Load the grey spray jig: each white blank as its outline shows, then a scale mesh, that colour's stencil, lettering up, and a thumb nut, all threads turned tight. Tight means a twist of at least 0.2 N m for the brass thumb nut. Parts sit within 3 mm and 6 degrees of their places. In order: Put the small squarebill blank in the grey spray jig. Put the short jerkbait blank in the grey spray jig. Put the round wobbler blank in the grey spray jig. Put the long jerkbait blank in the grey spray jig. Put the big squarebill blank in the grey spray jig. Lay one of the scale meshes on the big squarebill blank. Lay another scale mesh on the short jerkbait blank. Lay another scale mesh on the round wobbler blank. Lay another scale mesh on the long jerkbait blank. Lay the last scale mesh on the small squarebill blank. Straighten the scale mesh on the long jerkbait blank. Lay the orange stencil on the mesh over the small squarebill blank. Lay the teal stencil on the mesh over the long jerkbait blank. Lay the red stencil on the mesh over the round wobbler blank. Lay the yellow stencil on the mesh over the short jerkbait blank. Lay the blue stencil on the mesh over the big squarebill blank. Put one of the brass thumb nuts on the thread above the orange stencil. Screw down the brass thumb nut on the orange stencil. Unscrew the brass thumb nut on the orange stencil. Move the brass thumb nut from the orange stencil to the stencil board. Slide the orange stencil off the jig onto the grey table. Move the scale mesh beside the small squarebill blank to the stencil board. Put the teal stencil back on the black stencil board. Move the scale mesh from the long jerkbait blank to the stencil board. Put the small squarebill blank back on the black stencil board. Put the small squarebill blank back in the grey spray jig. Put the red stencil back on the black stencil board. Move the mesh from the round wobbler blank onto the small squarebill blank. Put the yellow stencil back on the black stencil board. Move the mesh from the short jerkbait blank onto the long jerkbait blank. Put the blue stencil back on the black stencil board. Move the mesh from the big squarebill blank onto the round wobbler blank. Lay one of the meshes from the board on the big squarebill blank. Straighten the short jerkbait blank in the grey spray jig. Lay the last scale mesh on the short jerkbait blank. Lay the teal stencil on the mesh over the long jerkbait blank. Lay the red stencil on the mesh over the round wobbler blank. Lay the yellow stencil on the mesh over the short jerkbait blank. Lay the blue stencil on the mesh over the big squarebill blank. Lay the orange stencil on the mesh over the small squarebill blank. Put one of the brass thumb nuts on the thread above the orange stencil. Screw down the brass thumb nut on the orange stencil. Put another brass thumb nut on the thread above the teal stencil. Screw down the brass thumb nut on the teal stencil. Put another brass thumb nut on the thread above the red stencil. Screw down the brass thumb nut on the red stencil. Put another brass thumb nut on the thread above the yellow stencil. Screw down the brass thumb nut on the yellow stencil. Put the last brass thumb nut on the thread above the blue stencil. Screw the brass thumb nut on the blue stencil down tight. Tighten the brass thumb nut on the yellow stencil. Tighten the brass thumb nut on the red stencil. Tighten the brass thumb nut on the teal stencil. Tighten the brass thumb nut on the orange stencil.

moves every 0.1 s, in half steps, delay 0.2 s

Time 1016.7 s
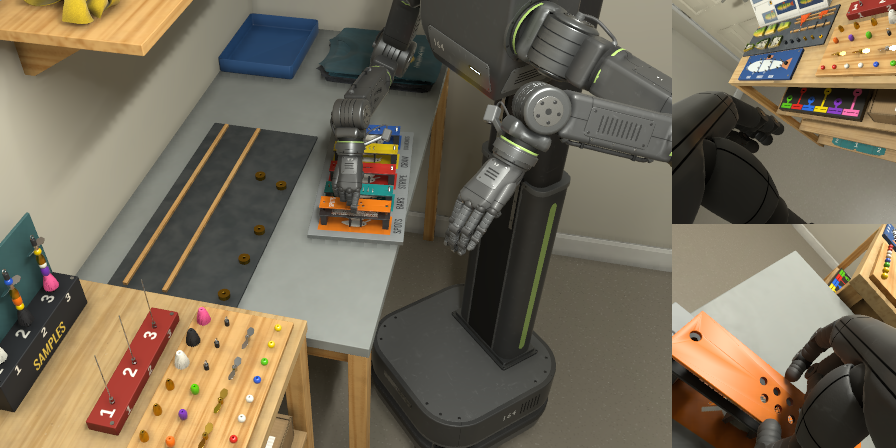C542 R505770562503600500487500401021t515515591i514561592m505538553r491536547l482535542e531728655 L546690456500600500578500563081t513510603i518411604m503410605r489410602l476412586e638665471

hold
hold
R500502503
R500506503
R500508503
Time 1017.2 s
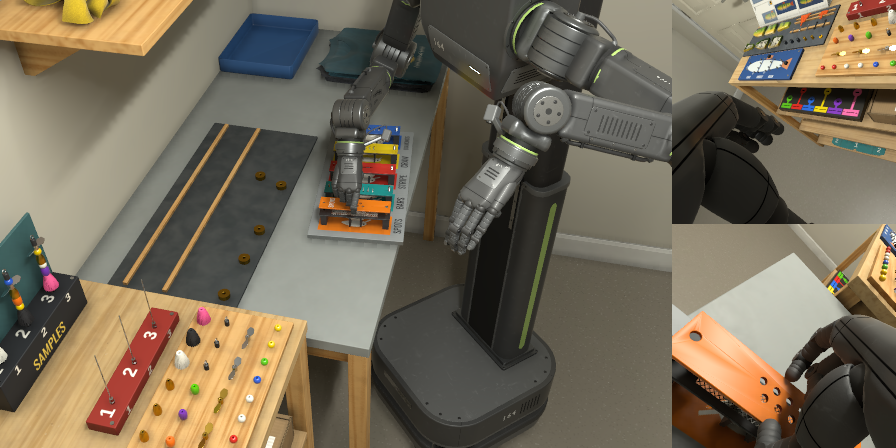C542 R505770562503600499487499401021t515515591i514561592m505538553r491536547l482535542e531728655 L546690456500600500578500563081t513510603i518411604m503410605r489410602l476412586e638665471

R500510503
R500512503
R502514501
R502514501
R500514503501500498500t499504498i500495499
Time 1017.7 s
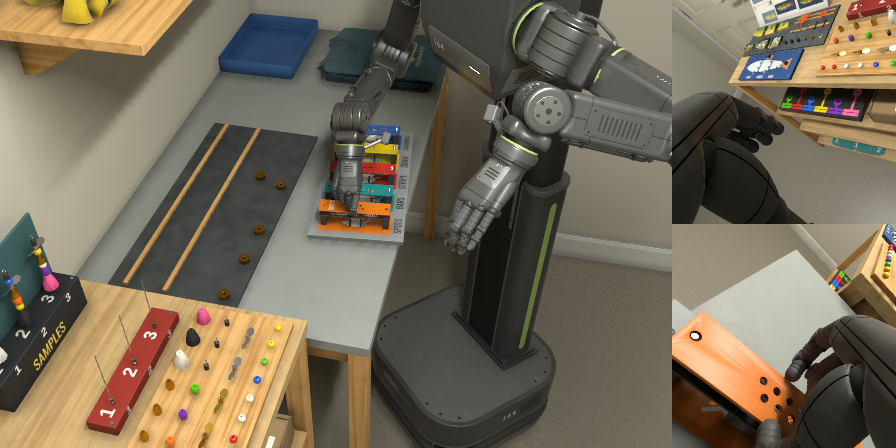C542 R505773562503600499487499401021t515515591i514561592m505538553r491536547l482535542e531728655 L546690456500600500578500563081t513510603i518411604m503410605r489410602l476412586e638665471

R500510503t500501500i500498500
Rt500499500i500501500
Rt500498500
Rt500497500i500502500
Rt499494500i499507500m500499503r500499503l500499501
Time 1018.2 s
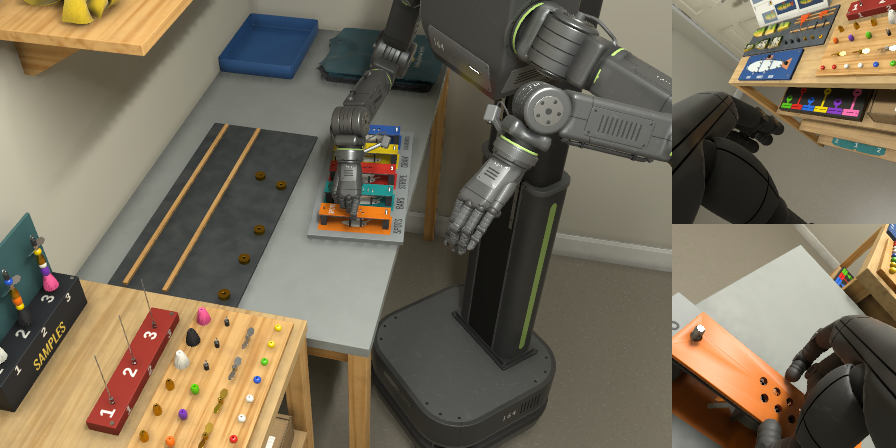C542 R505775562504600500487500401022t514515591i514561592m505538553r491536547l482535542e531729655 L546690456500600500578500563081t513510603i518411604m503410605r489410602l476412586e638665471

Rt499496500m500499506l500499504
Rt498498499i499505499m500499506r500499506
Rm500500505r500499504l501499505
R500492503m500500504r500500502
R500478503r500500502l501499503
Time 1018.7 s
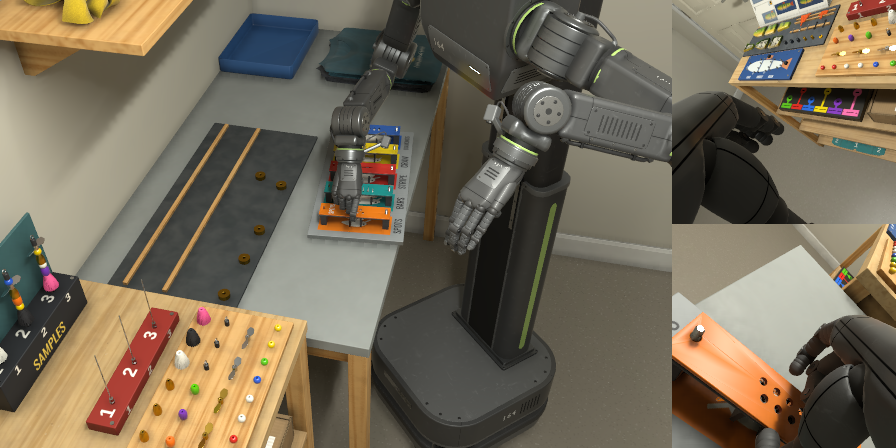C542 R505775562504600500487500401030t513510591i513568591m505536559r492534552l482533547e531729655 L546690456500600500578500563081t513510603i518411604m503410605r489410602l476412586e638665471

R500454503e497500500
R500426503r500500502e491500498
R500416503l500500501e487500498
R500426503r500500501e485498497
R500450503e488498496
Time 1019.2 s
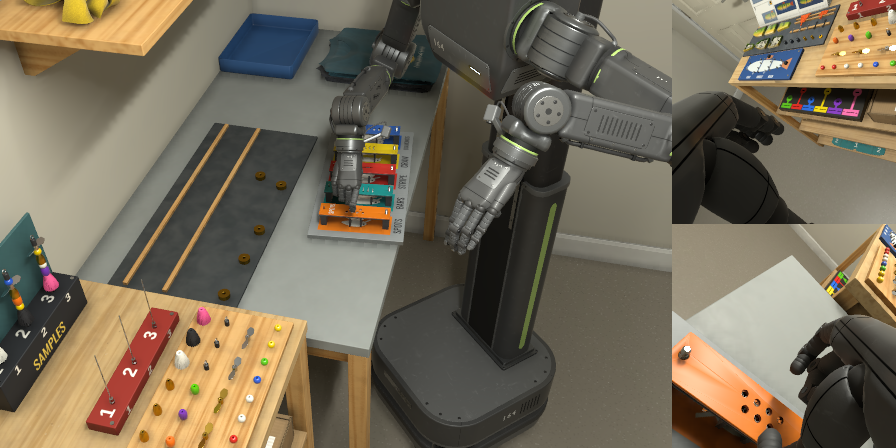C542 R505764562504600500487500401030t512510591i513568591m505536562r492534554l482532550e530728655 L546690456500600500578500563081t513510603i518411604m503410605r489410602l476412586e638665471

Re492500497
R500490503
hold
hold
hold
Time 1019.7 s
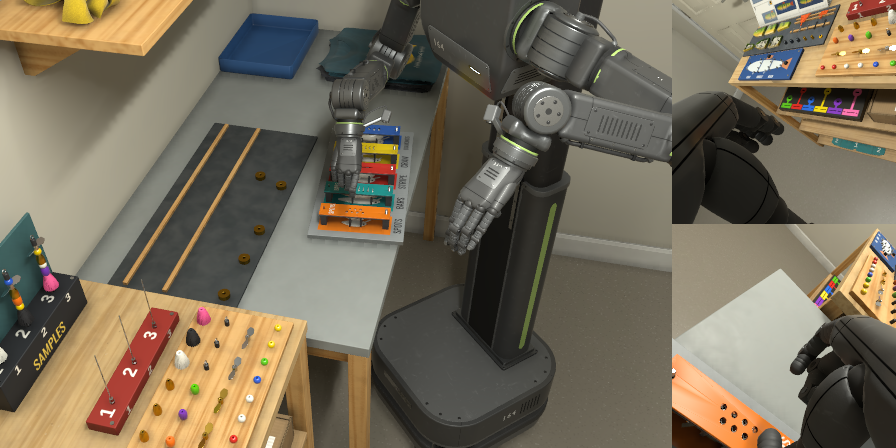C542 R504758562504600500487500401030t512510591i513568591m505536562r492534555l482532550e528728654 L546690456500600500578500563081t513510603i518411604m503410605r489410602l476412586e638665471

B500502499
B501509496
B502519491
B503529486
B504538482
B505545479
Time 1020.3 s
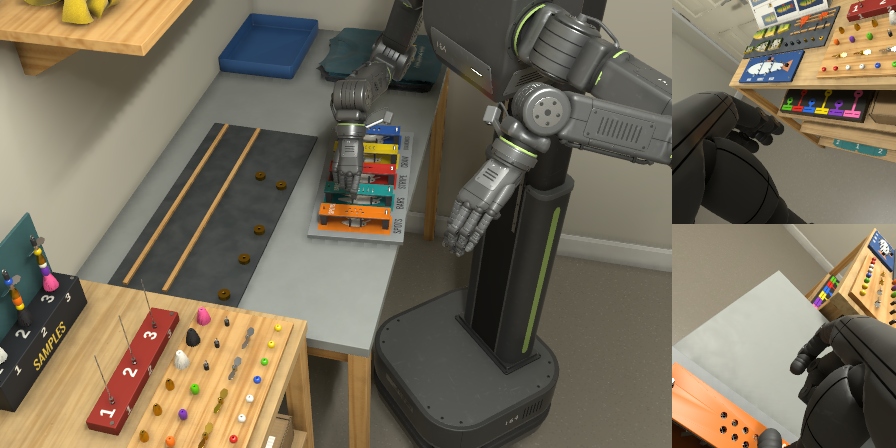C542 R506758558504600499484500401030t512510591i513568591m505536562r492534555l482532550e533728649 L546690451500600499579500561081t513510603i518411604m503410605r489410602l476412586e638665463

B506551476
B506555474
B506557472
B507557472
B507556473
